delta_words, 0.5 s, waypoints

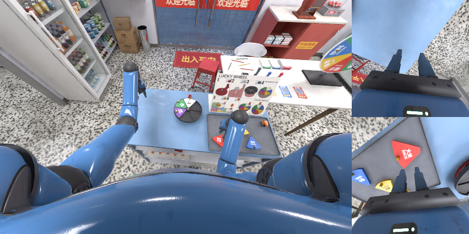R 309 709 299, 2 100 8, -93 -1 38, 25. L -244 645 548, 0 100 0, -97 0 -26, 44. Base. Camera 809, 0 87 50, 100 0 0

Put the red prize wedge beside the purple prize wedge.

R right 25 down 59 near 35 tipnear 5 ccw 8 tipleft 1 L right 0 B500500500
